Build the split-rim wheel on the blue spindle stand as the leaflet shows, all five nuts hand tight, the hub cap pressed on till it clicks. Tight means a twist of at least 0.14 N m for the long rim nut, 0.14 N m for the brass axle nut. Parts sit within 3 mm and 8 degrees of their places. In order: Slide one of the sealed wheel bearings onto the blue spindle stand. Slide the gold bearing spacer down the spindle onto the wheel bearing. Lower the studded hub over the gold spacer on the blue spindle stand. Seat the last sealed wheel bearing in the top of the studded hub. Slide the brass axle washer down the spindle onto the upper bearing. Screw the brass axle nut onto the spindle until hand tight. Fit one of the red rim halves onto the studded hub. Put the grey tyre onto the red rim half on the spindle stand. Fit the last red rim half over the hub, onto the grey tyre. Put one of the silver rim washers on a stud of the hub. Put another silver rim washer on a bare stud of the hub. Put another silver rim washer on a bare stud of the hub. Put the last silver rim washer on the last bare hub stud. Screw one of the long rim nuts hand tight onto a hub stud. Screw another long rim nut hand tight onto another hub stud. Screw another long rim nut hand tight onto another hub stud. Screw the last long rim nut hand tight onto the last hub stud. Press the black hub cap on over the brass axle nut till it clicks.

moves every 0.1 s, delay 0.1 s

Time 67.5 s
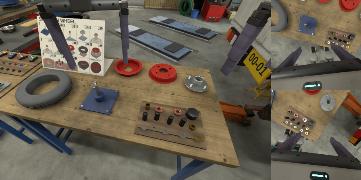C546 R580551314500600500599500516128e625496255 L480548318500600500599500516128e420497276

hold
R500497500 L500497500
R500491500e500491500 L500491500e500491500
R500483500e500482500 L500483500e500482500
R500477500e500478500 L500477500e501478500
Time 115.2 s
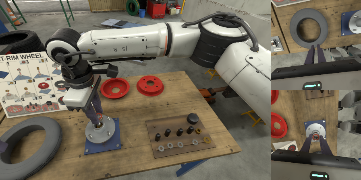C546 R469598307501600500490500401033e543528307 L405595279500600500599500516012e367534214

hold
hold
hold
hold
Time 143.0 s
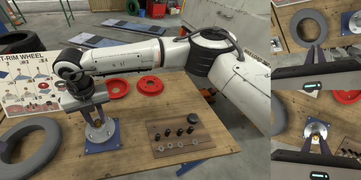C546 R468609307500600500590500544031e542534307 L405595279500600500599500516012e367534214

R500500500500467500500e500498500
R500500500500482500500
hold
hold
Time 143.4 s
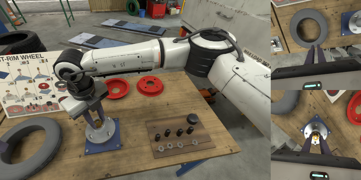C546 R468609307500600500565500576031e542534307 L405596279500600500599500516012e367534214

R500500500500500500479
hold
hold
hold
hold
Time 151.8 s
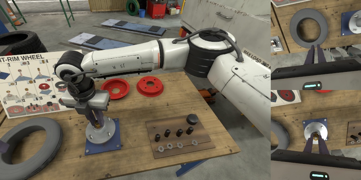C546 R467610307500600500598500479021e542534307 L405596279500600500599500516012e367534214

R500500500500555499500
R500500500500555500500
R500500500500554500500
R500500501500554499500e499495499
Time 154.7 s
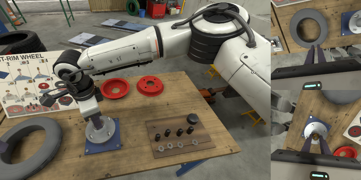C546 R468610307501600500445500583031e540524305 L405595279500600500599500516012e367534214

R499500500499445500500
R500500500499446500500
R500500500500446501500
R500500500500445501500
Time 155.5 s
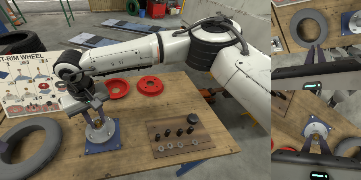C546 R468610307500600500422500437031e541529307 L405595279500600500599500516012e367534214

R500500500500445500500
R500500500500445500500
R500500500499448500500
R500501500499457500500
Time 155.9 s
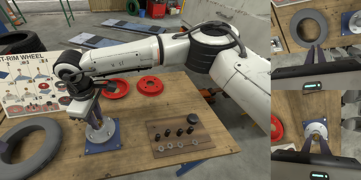C546 R467610307500600500494500400031e541531307 L405595279500600500599500516012e367534214

R500500500500468500500
R500500500500483500500
R500500500500495500500
hold
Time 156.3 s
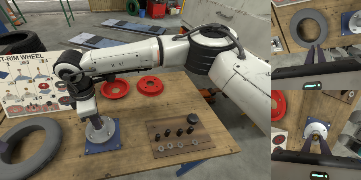C546 R467610307500600500533500406031e541532307 L405595279500600500599500516012e367534214

R500500500500500500479
hold
hold
hold
hold
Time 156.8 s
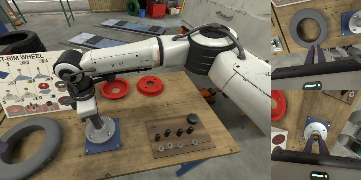C546 R468610307500600500533499406021e541532307 L405595279500600500599500516012e367534214

hold
R500500500500504500500
R500500500500523500500
R500500500500544500500
R500500501501553500500
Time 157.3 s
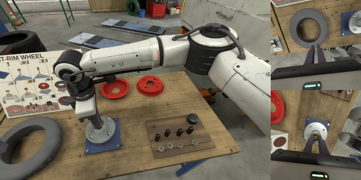C546 R468610307500600500519499402021e542532307 L405595279500600500599500516012e367534214

R500500501501554500500e499493499
R500500501500554500500
R500500501501554500500
R500500501501554500500
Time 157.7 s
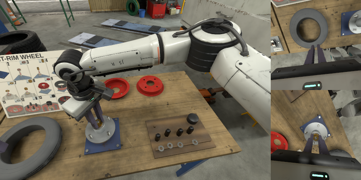C546 R468610307500600499441499419021e541530307 L405595279500600500599500516012e367534214

R500500501500555499500
R500500501501555499500
R500500501501552499500
R500500501500540499500
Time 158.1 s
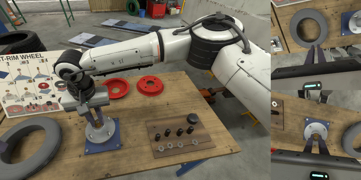C546 R467610307500600499401500490021e541528307 L405595279500600500599500516012e367534214

R500500501500527499500
R500500501501520499500
R500500501500519499500
R501500501500519499500
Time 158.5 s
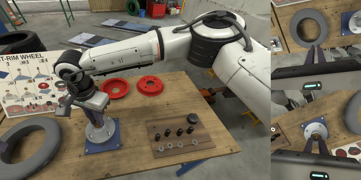C546 R467610307500600500407500537021e541527306 L405595279500600500599500516012e367534214

R501500501500518499500
R501500501500511499500
hold
R500500501500501499500
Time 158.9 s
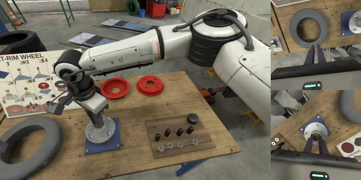C546 R467610307500600500418500558021e541526306 L405595279500600500599500516012e367534214

hold
hold
R501500501500498500500
R501500501500496500512
R501500501500496499500
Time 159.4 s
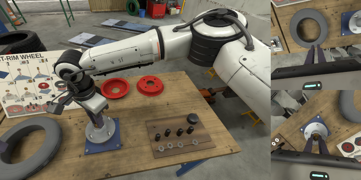C546 R467610307500600500418500557021e541526306 L405595279500600500599500516012e367534214

hold
hold
hold
hold
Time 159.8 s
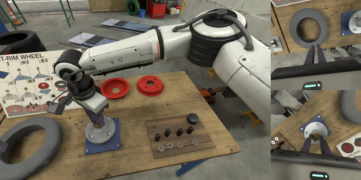C546 R468610307500600500417500556033e541526306 L405595279500600500599500516012e367534214

R500498500500498500479 L501500501
R502490502501496500500 L506501508501500500500
R506482506501491500500 L513501516502500501500
R515483516502475500500 L521501525503501501500
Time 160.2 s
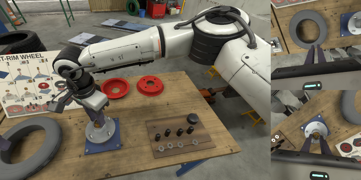C546 R468607308500600501414500551033e541525306 L406595281500600501599500516012e367534215

R525488526504459499500 L527502532504501500500
R530494532505452498500 L533503539505501500500
R530498533505451497500 L537503544506501500500
R531500533506450496500e529496503 L539503547507502500500
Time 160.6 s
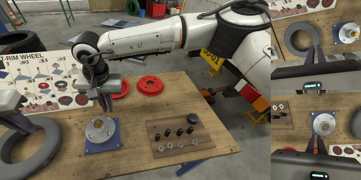C546 R479602319500600507400500493012e551523308 L419596296499600507599500514012e370530232

R531500534506450495500 L540503548507502500500
R531499534506450494500 L540503548507501500500e526492548
R531500533505450493500 L540503548507501500500e529494545
R531500533506451491500 L539502548507502500500e532497542
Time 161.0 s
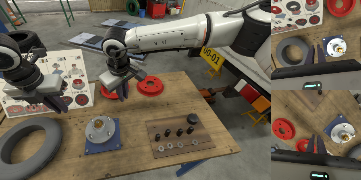C546 R493602334499599516434511426012e565523309 L437598317499599516599499512012e380527255

R532501533506451490500 L539502548507502500500e534501539
R531500533506450490500 L539503548507501501500e538500537
R531499533506451489500 L540503548507501501500
R532499533507452487500 L540502548507502500500
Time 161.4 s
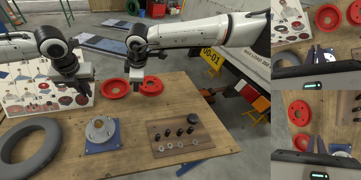C546 R507602349499597524504524403012e576523308 L455600338498597524600500510012e396526273

R531500533507452486500 L539502549507502500500
R531500533506452485500 L538503548507501501500
R531500534506452484500 L538502548507501501500
R531500533506452484500 L535502544507502500500e548506517
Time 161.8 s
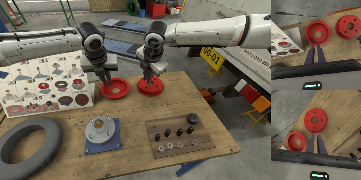C546 R521602363499595532572523435012e585524306 L473601358498595532600500508012e416529285

R530500532506454483500 L531501539506502500500
R526499528506460484500 L525500532505501501500
R521499523505468486500e507499497 L518501525504500501500
R513499513503481492500e504497498 L509500515503500500500
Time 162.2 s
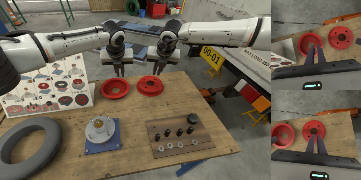C546 R534602377498592539600505495012e592525304 L486602374498592539600500506012e437532291

R504499504
hold
hold
hold
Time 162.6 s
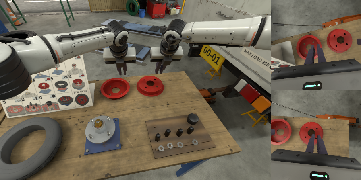C546 R536602379498592540600500506012e593525304 L488602376498592540600500506012e442534291

hold
B504500495
B514500482
B524499467
R502503502500500500500 L502502502 B528499462
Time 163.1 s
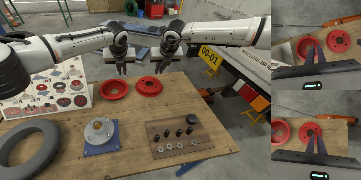C546 R536602379498591541600500505012e593525305 L488601377498591541600500506012e441534292

B522499470
L500499499 B510500487
R498497498 L498498498
hold
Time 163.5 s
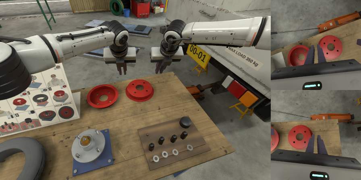C547 R536603378497591540600500506012e593525303 L488602376498592540600500506012e441533291

hold
hold
hold
hold
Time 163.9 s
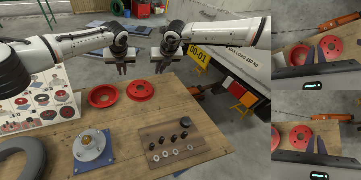C547 R536602379498591541600500505012e593525303 L487602376498591540600500506012e441534291

R500510500 L500510500
R500522500 L500522500
R501531500 L501531500
R500535499 L500536499
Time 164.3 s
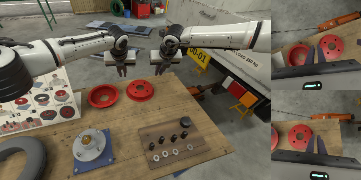C546 R536607379498591540600500505012e593527304 L488606376498592540600500506012e441536291

R500538499 L501539499
R501539500 L501539499
R501536500 L500536500e507517498
R500530500 L500530500
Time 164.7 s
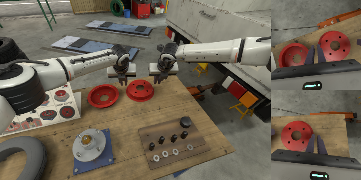C546 R536623378498591540600500505012e591535306 L488623376498592540600500506012e444546291

R500521500 L500521500
R499515499 L500515499
R498508500 L502508500
R496502500 L505503500
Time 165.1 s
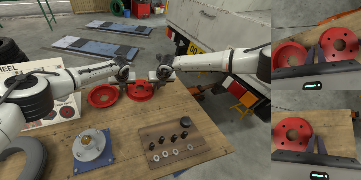C546 R536633378498591540600500505012e589540306 L488633376498592540600500506012e447551290

R494499500 L506499501
R493500499 L506499500
R492500499 L508499500
R491500499 L510499500
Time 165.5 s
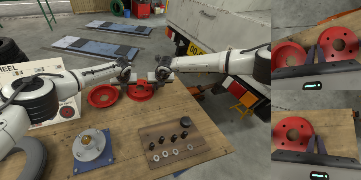C546 R535634378499591541600499505011e587541307 L489634376497592540600501506011e449552290

R490500499 L511500500
hold
hold
R491489499 L510489499
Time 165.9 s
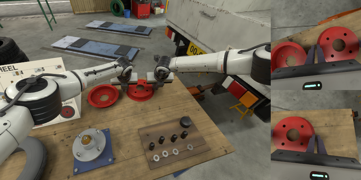C546 R535634379500591541600498504010e586541307 L489634376496592540600502507010e451552290

R490477498 L510477499
R489464496 L508464497
R487458492e505475498 L507458492e482472504
R479459481 L499460482
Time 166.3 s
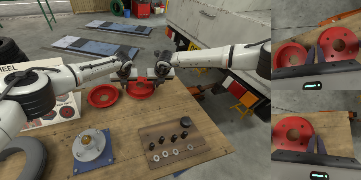C547 R534626378500591541600498504010e588536306 L489626376496592540600502507011e447547291

R471466469 L491467470
R466474461 L486475462
R465479458500499502500 L485480459
R464482457 L484482458e457481486
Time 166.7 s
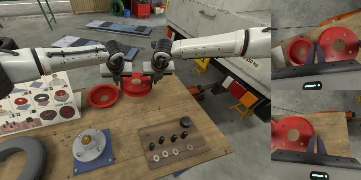C546 R527612367500591541600498504010e589527305 L482612365495591541600502507010e429535290

R464483457 L484482457499502498500e459482483
R464483456 L484483457e462484481
R464483457 L484483458499502497500
R464484456 L484485457
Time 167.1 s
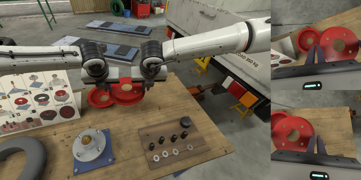C546 R515605349501591541600498503010e585522306 L470605347495591541600502507010e410528282

R464485456 L484486457
R463488456 L483488457
R463491455500499503500 L483491457e470493471
R463493455 L483494457
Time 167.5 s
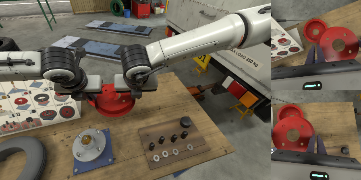C546 R504600331501591541600497503009e575517307 L458600329496591541600502506010e394524271

R464495457 L484496458
R468496463 L487497464
R473496471e472493496 L492497472499503498500
R481497483e483495497 L500498483
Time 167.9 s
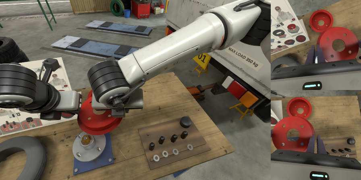C546 R493599313502591541600497502009e560515307 L447599312496591541600502506009e382524257

R487497493
hold
L510498500500501497500
hold
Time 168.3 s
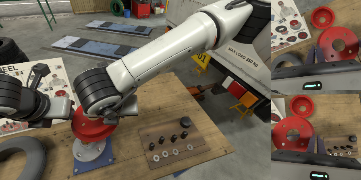C547 R490599309502592540600497503009e556514306 L445599307495591540600503505009e379525253

hold
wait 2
B499500501
B497500504
B495500506
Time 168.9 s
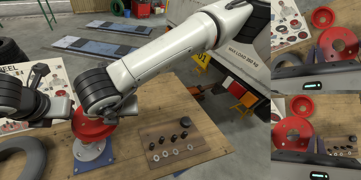C547 R490599309502592540600497503009e556514306 L445598307495591540600503506009e379524253

B494500508
B493500510
R490498499 B491500512
B490500513
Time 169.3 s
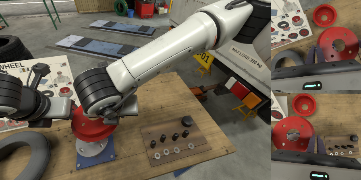C547 R490599309502591540600497503009e556514307 L445598307495591540600503506009e379524254

B490500513
B491500513
B491500513
B492500512
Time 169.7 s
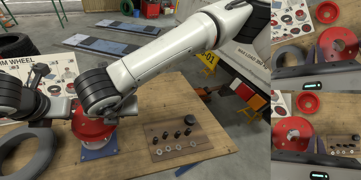C546 R490599309502591540600497503009e556514307 L445598307495591540600503506009e379524254

B492500510
B494500508
B495499507
hold
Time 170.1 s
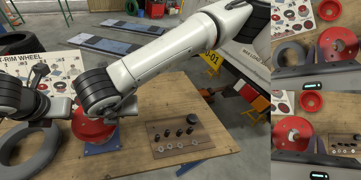C546 R490599309502591540600497503009e556514307 L445598308495591540600503506009e379525254

B499500502
hold
hold
hold
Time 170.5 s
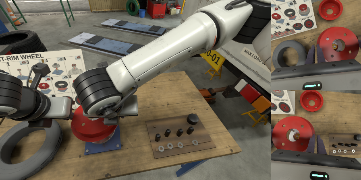C546 R490599309502591540600497503009e556514306 L445598307495591540600503506009e379524253

hold
R490506498 L510507498500502496500
R490514497500498502500 L509517497
R490519497 L509522498500502496500
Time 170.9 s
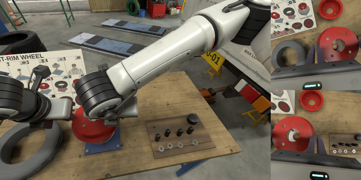C546 R490601309502592540600497503009e556515307 L445601307496591540600502506009e379525253

R490520498 L510522498
R490519498 L510520498
R490516499 L510516499
R490512499 L510512500
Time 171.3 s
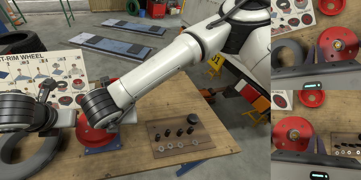C546 R490611308502592540600496503009e553520308 L445611307496592540600502506010e379531254

R491508499 L510509500
R491505498 L510506499
R490504498 L510504499
R490503499 L510504499
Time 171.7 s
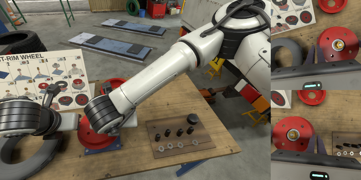C546 R490615308502592540600496503009e552523308 L445615307496592540600501506010e379533255

R490503499 L510504499
R490503499 L510504500
R490503499 L510504500
R490504499 L510504499e501500502
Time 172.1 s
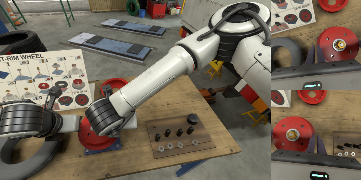C546 R490617308502592540600496503009e551524308 L445618307496592540600501506010e379535255

R490504499 L510504499e501500502
R491504499 L510504500e501502502
R491505498 L510505500e501504502
R490505499 L510506499e501504502
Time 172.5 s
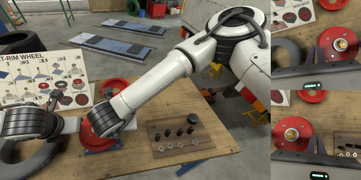C546 R490620308502592540600496503009e551526308 L445620307496592540600501506010e380535256

R490505499 L510506499e501504502
R491505499 L510505499e501503502
R490504499 L510504499
R490502499 L510502500
